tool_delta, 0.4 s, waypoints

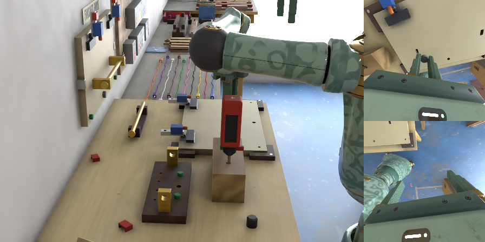R 331 312 1643, 0 100 -1, -11 1 99, 110. L 132 483 1313, 0 100 -1, 55 1 83, 19. Base. Camera 593, 0 38 92, 100 0 0

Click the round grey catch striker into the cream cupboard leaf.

R500500500 L478592533499502499496 B500501499
